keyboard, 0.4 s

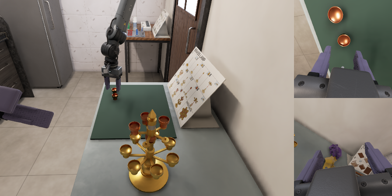R -167 167 212, 98 17 -10, 7 -79 -61, 94. L -168 506 865, 0 100 0, 96 0 -29, 52. Base. Camera 597, 2 55 84, 100 -3 0

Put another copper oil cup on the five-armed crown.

L> d4 f39 w11
